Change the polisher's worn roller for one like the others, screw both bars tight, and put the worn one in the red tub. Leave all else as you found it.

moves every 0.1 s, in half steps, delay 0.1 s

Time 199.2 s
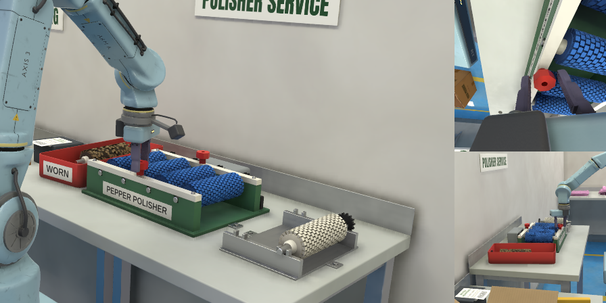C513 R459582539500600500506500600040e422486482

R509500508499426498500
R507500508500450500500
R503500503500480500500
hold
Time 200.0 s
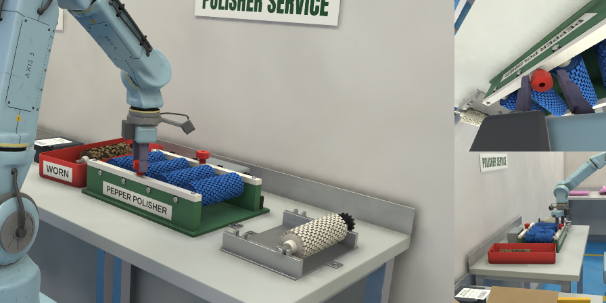C513 R461582540500600500461500592032e424486483

hold
hold
hold
hold
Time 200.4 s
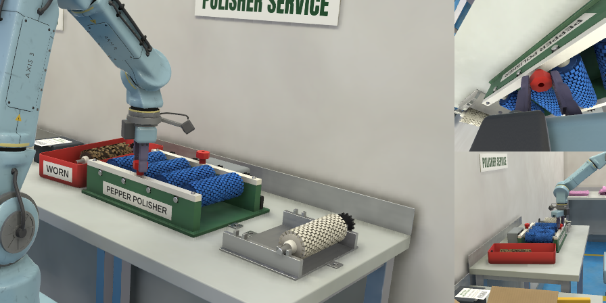C513 R461582541500600500461500592030e424486483

R497500497500522500500
R493500495500552500500
R490500495501576502500
R487500498501590502500
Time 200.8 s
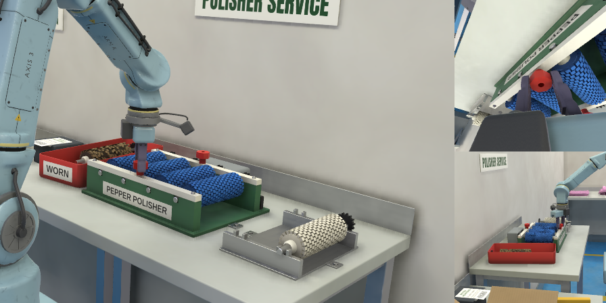C513 R460582541500600500486500599030e423486482

R487500501501596502500
R489500502501594502500
R489500502501594502500e488498505
R491500505501596502500e490500506
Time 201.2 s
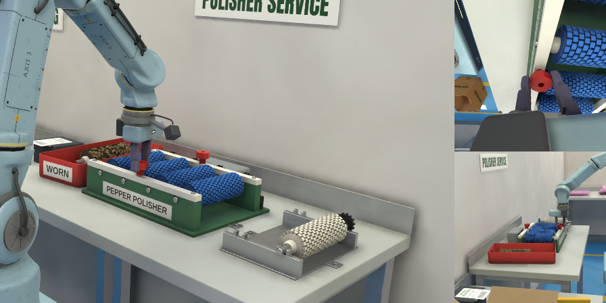C513 R457582541500600500553500585030e421486483

R491500505500598500500
R494500508500598500500
R494500508500600503500
R497498508500602503500
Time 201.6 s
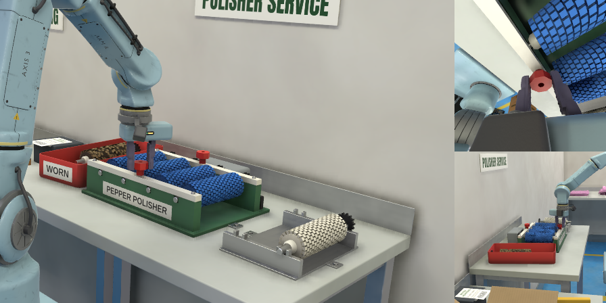C513 R456582543500600500596500528030e420486485

R499498508500600503500
R502498509500600503500
R504498507500606503500
R507498508500606503500
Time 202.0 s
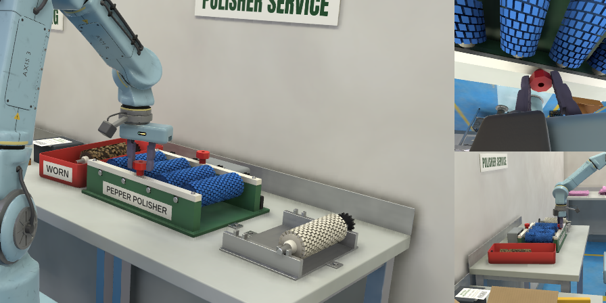C513 R456582546501600500589500455030e420487487

R508498506500606503500
R508498503500606503500
R511498501500608503500e491502514
R511498498501610502500e489502515
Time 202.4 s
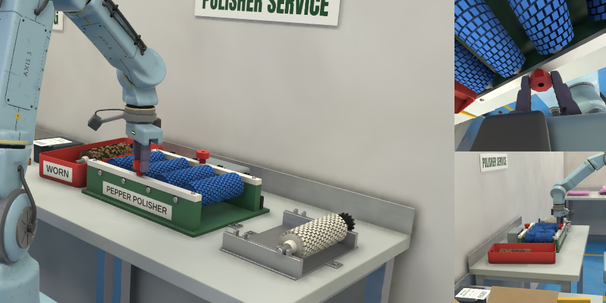C513 R458582548501600500530499405030e419488491

R512498495501610502500e491502511
R510498494501610502500
R511498491501612502500
R508498488501610502500
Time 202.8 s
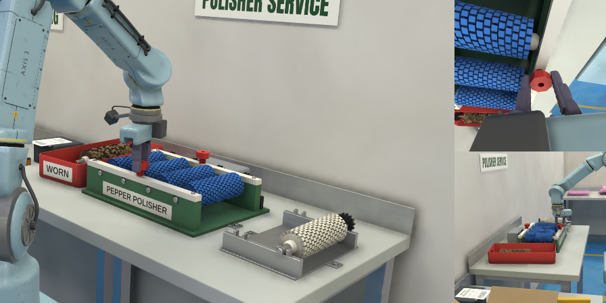C513 R461582548501600499450500413030e417488494

R505498488501608502500
R504498486501610502500
R500498484501610502500
R498498486501604502500
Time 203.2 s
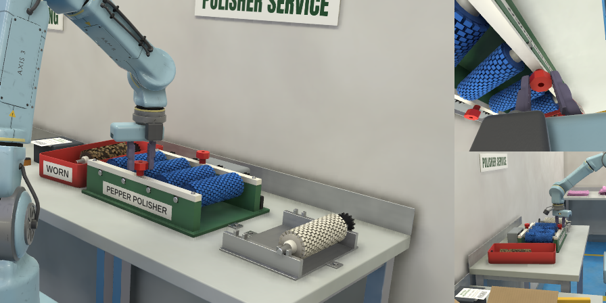C513 R463582545501600500403500477030e415488494

R497498487501590502500
R496498490501570502500e486502502
R498498494501536502500
R497498497
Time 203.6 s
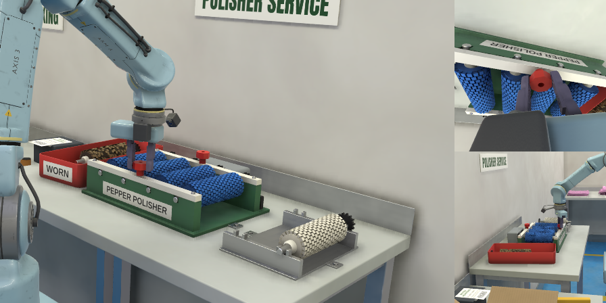C513 R463582543501600500407501536030e412488494

R499498498501502502500
hold
R499498498501500502511
hold
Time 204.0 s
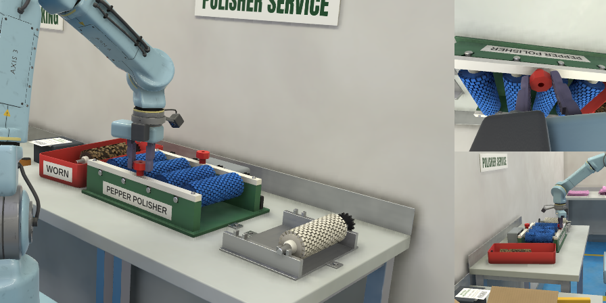C513 R463582543501600500407501538030e412488494

hold
hold
R498500501500492500500
R504500505500464500500
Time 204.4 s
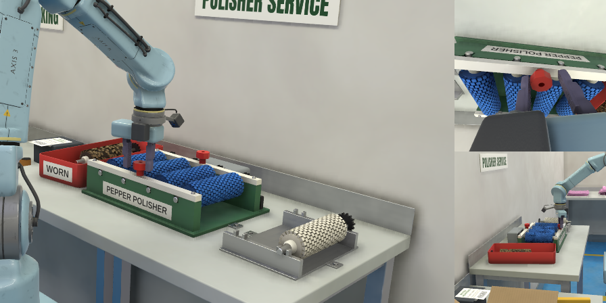C513 R463582543501600500406501535041e412488494

R508500509500434500500
R505500515500410500500
R499500517500398500500
R496500517500392500500
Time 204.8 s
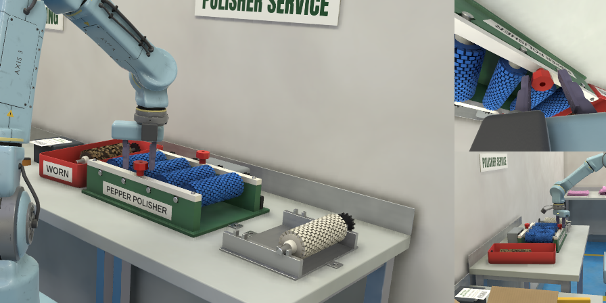C513 R463582545500600500404500473041e415488494

R492500515500392500500
R488500513500390497500
R487500509500392497500
R484500506500392500500
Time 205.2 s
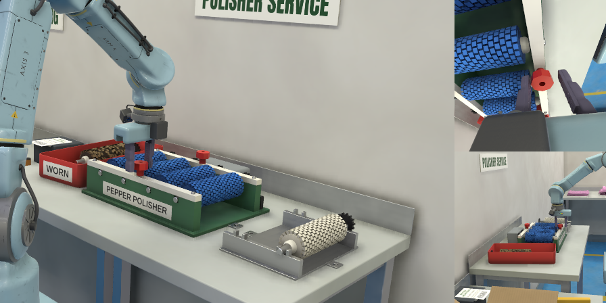C513 R461582548500600500455500411041e418488493

R483500504500392500500
R483500502502392499500
R485500497500392497500
R485500495499392498500
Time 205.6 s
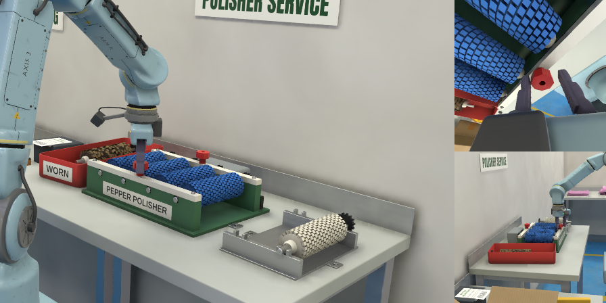C513 R458582548500600500535500406041e419487490

R484500490500392500500
R488500486500394500500
R491500487499398498500
R494500487500400497500
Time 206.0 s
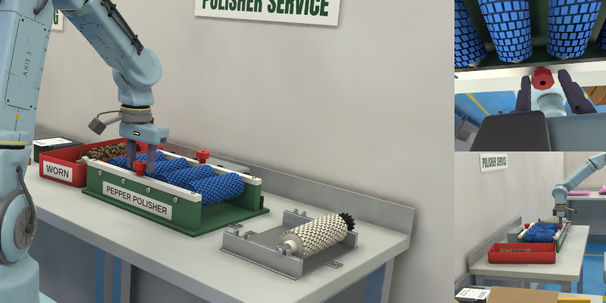C513 R455582546500600500592500461041e420487487

R497500484502400499500
R501500483500404500500
R503500485500404500500
R505500485500406500500
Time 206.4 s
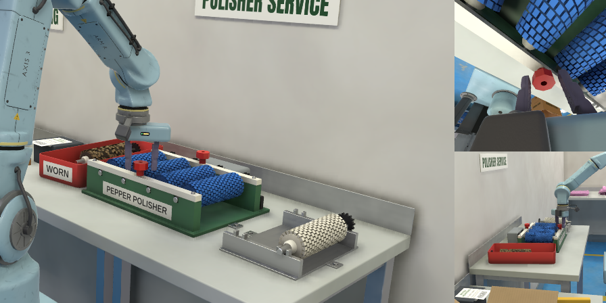C513 R455582543500600500594500534041e421486483

R509500486502406499500
R511500491500408497500
R511500491499406498500
R513502491500406500500
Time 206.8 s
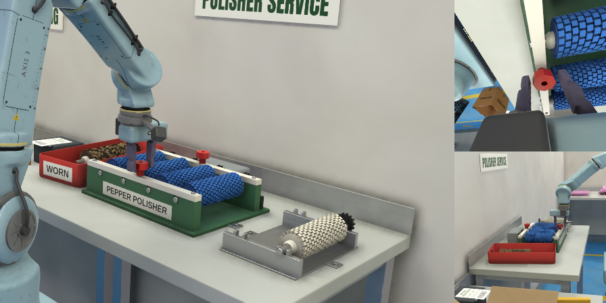C513 R457582540500600500548500588041e421486482

R515500495500406500500
R514500498500406500500
R514500504500414500500
R511500506502424499500
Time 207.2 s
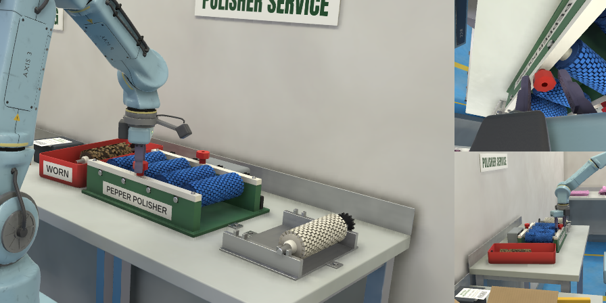C513 R460582540500600500481500598041e423486482

R505500506502450499500
R503500503500480500500
hold
hold
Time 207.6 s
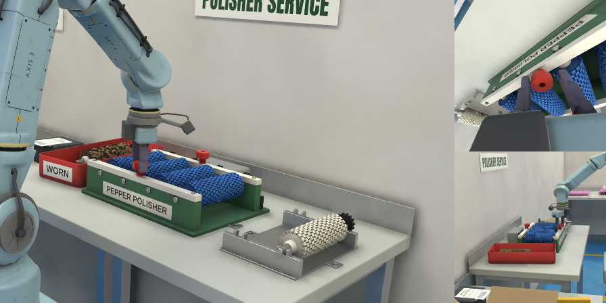C513 R461582540500600500459500591041e424486483

R500500500500502500460
hold
hold
hold
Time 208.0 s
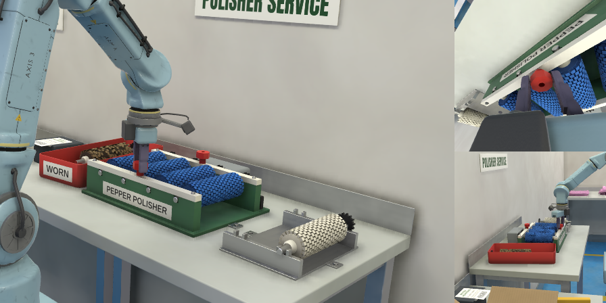C513 R461582541500600500460500592031e424486483

hold
hold
R500500497
R497500497500522500500
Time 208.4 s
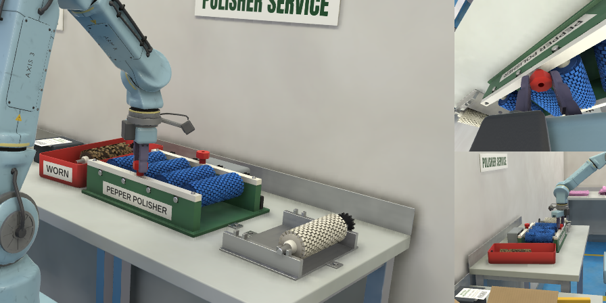C513 R461582541500600500460500592030e424486483

R493500495500552500500
R490500495500576500500
R487500498498590501500
R489500499500594503500
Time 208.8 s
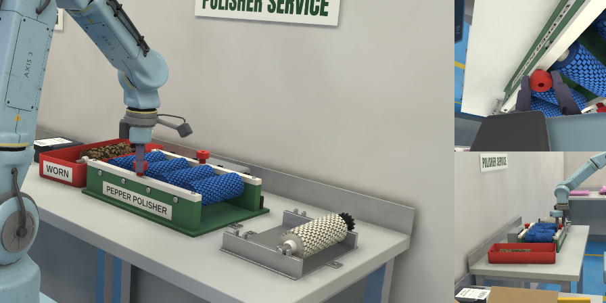C513 R459582541500600500510500599030e423486482

R487500501501596502500
R489500502500594500500
R490500504500596500500e488500508
R490500506501596502500
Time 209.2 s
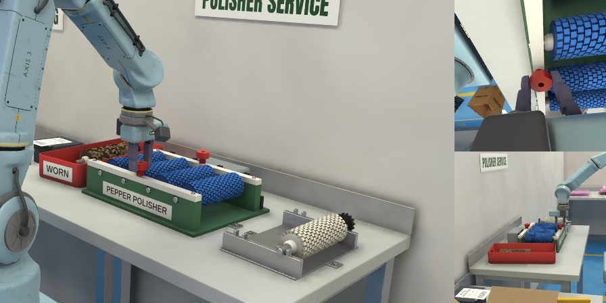C513 R456582542500600500573500568030e421486483

R492500507500596503500
R494500508500600503500
R497500508498600501500
R498500510500602503500
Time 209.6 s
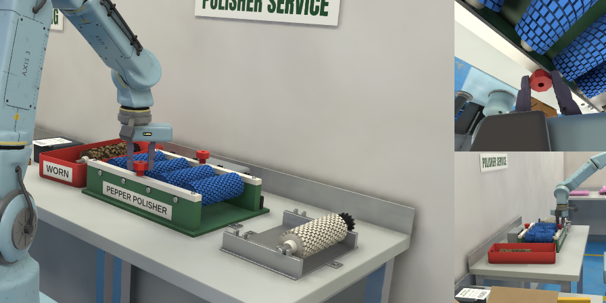C513 R456582544501600500600499503030e420486485

R501498510500604503500
R504498507500602503500
R505498506500604503500
R507498505500604503500
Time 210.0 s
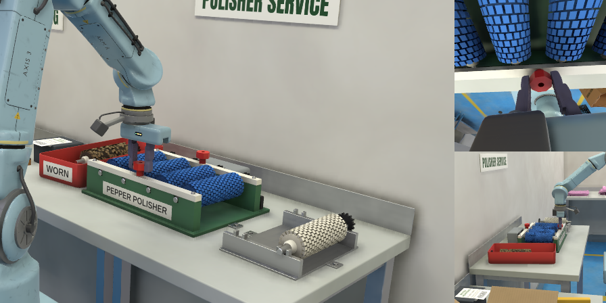C513 R457582547501600500573499432030e420487488

R508498503500606503500
R510498502501610504500
R510498499501610504500e491504514
R510498496501610504500
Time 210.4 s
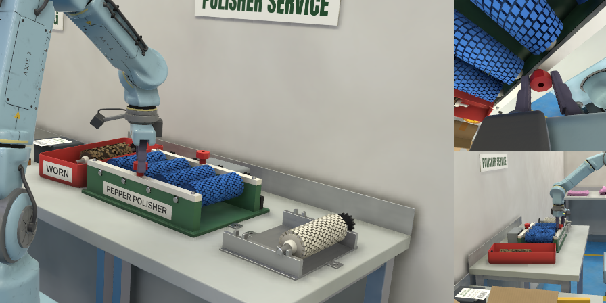C513 R460582548501600500501500400030e418488492

R510498494501608502500
R511498491501610502500
R508498488501610502500
R507498486501610502500
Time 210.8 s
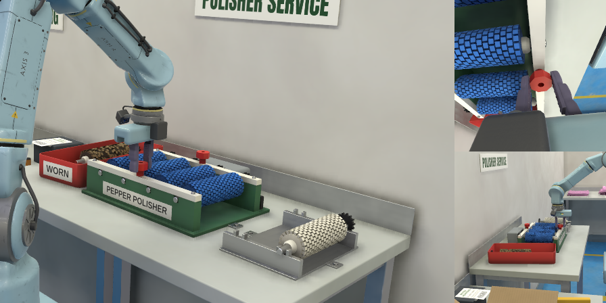C513 R462582547501600499428500431030e417488494

R504498486501610502500
R500498484501610502500
R498498486501606502500e483500502
R497498487501590502500e481500503
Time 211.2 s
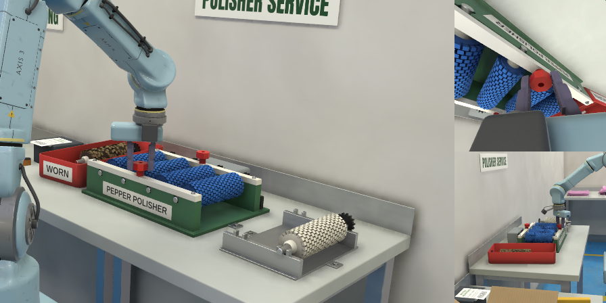C513 R463582544501600500400501505030e414488494

R496498490500568503500
R496498493501538502500
R497498497
hold
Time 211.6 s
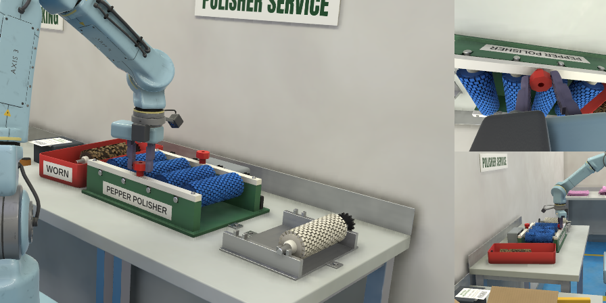C513 R463582543501600500407501536030e412488494

hold
R499498498500500503511
hold
hold
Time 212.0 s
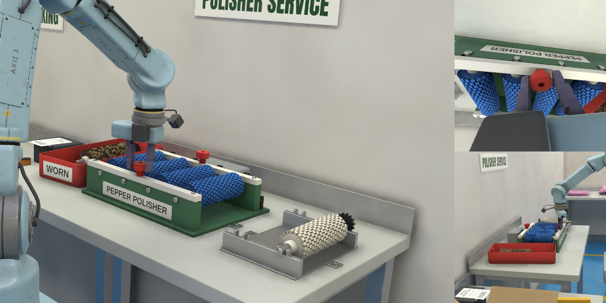C513 R463582543500600500407500537042e412488494

hold
R498500501500490500500
R504500505500462500500
R508500509500432500500
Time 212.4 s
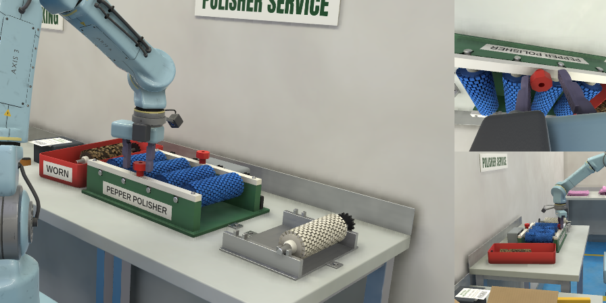C513 R463582543500600500403500524041e413488494

R505500515502410499500
R499498517502396499500
R495500515499392498500
R492500515499392498500
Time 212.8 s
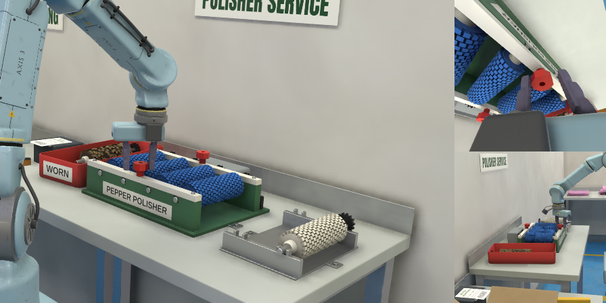C513 R463582546500600500413500451041e416488494

R488500513502392499500
R485500510502390499500
R484500506499390498500
R484500503499392498500
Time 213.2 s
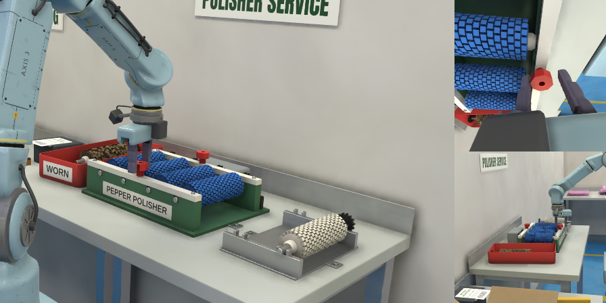C513 R460582548500600500478500402041e418488493

R483500502500392500500
R483500496500392500500
R483500493502394499500
R486500491502394499500
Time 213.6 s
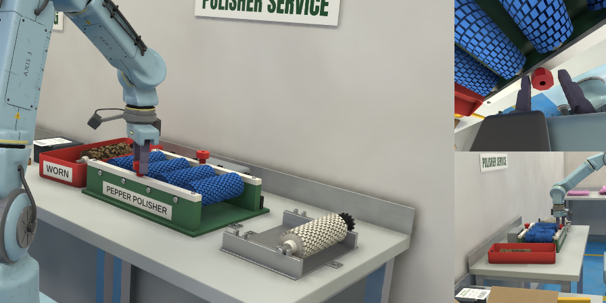C513 R456582548500600500557500418041e420487489

R490500488499396498500
R491500487499396498500
R494500484500400500500
R498500483502402499500
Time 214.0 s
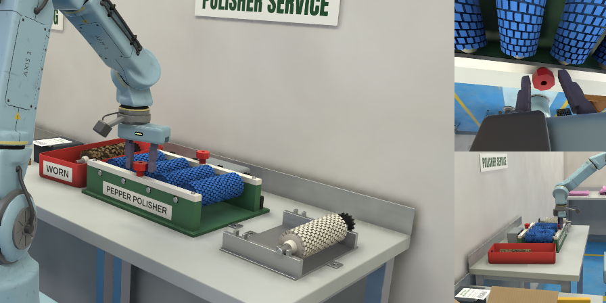C513 R455582545500600500598500482041e420486486

R500500484502402499500
R503500485499402498500
R507502486499404498500
R509500486500404500500
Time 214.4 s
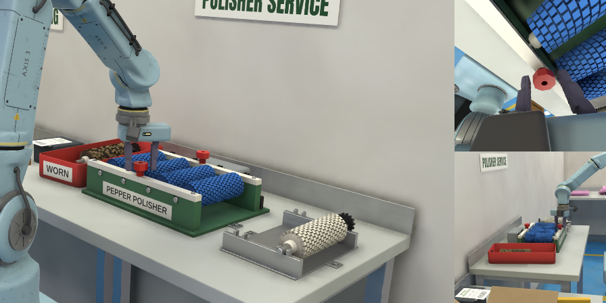C513 R455583542500600500584500554041e421486483

R509500489500410500500
R512500495502418499500
R511500501502434499500
R507500499500464500500
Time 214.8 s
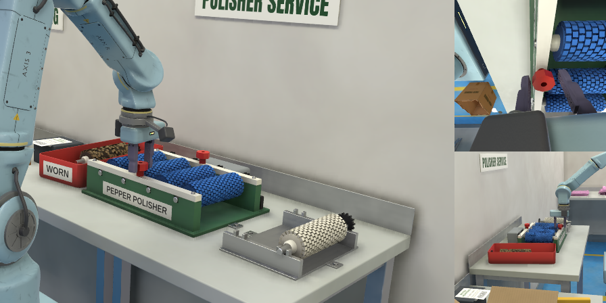C513 R458583540500600500539500592041e422486482

hold
R500500500
hold
R500500500500500500460
R500500500
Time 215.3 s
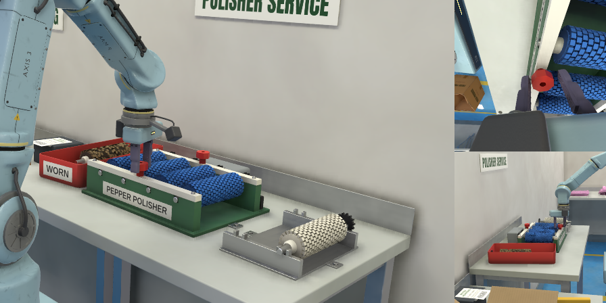C513 R458583540500600500534500594041e422486482

hold
hold
hold
hold
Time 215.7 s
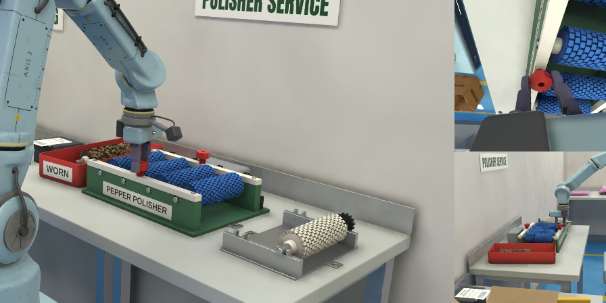C513 R458583541500600500534500594031e422486482

R497500497500510500500
R493500498500540500500
R490500501498568501500
R490500504498586501500
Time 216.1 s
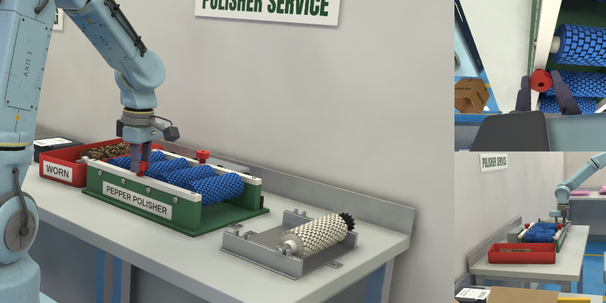C513 R457583541500600500552500585030e422486483

R490500506500596503500
R491500508500596503500
R494500508500596503500
R495498510500598503500e491502514
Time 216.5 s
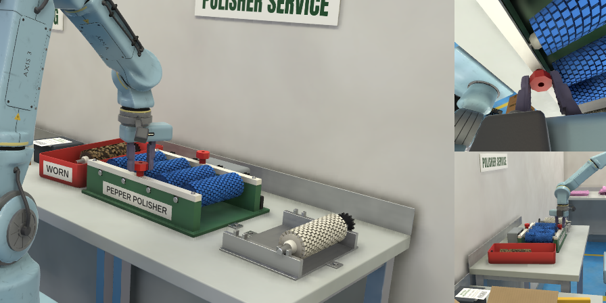C513 R456583543500600500595500532030e421486484

R498498510500602503500
R501498510498602501500
R504498510500602503500
R505498509500604503500
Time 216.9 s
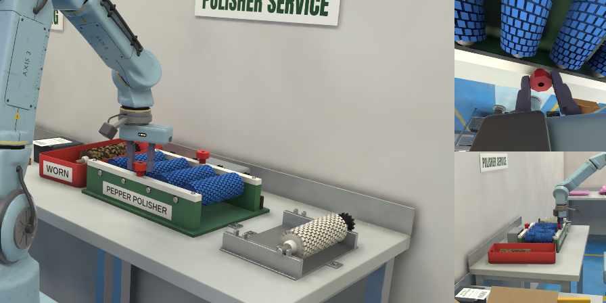C513 R456583546501600500591499458030e420487488

R508498506500606503500
R510498505500608503500
R510498502501608504500
R510498499501608504500
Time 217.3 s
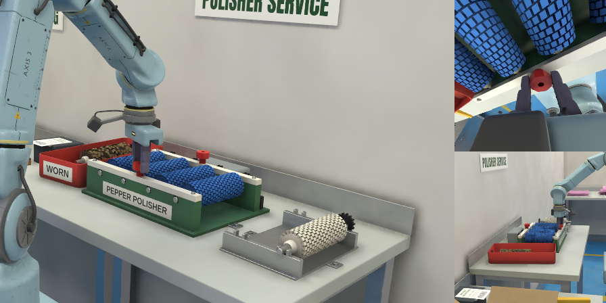C513 R458583548501600500534499406030e419487491

R512498495501610502500
R510498494501608502500
R509498492501594502500e488502508
R506498492501578502500
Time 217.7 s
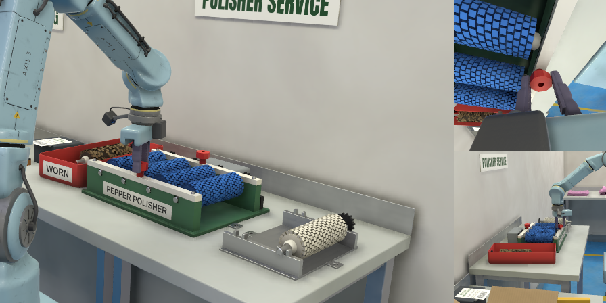C513 R461583548501600500457500410030e418488493

R503498492501550502500
hold
R499498496
hold
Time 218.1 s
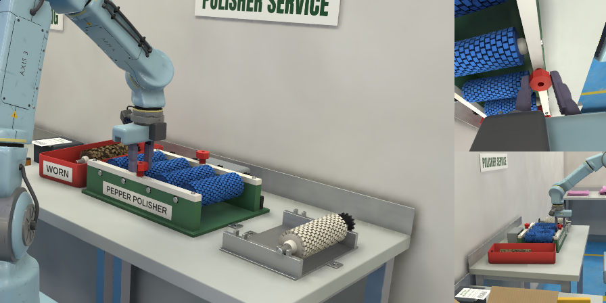C513 R462583547500600500434500425030e417488493

R499498496500506500500
R500498494500520500500
R502498493500536500500
R502498490498556501500
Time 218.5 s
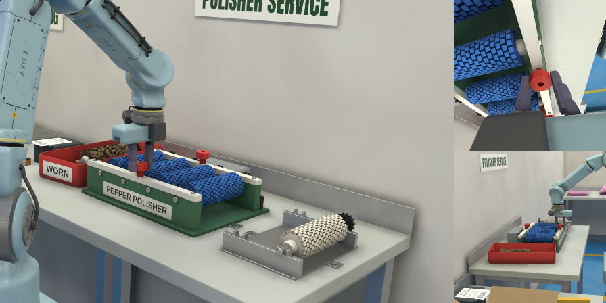C513 R462583547501600500426500433030e417488494

R504498489500572503500
R501498489501566502500
R499498490500550500500
R498500494498528501500
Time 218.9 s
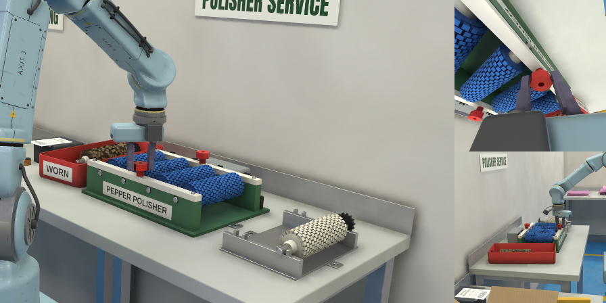C513 R463583545501600500405501469031e416488494

R497500497498512501500
R497500497
hold
hold
R497500497501502502513
